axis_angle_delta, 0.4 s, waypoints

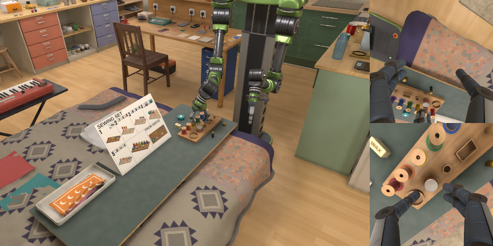R 619 -52 93, -4 2 -100, -76 65 5, 45, tips 0 -31 145, 12 31 146, -12 31 146. L 517 231 177, 1 0 -100, 94 34 1, 100, tips 0 59 146, 12 -58 146, -12 -58 146. Base. Camera 1828 671 1042, -68 -47 -56, -56 83 -1

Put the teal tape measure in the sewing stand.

right position: -0.6 -1.5 0.2; rotation: 0.22 -0.32 -0.92 1.1; gripper: 6.4; thumb: 0.0 -1.0 0.0; index: 0.0 0.9 0.0; middle: 0.0 0.9 0.0
left position: 0.0 0.0 0.0; gripper: 10.0; thumb: 0.0 0.0 0.0; index: 0.0 0.0 0.1; middle: 0.0 0.0 0.1
base: 0.0 0.0 0.0
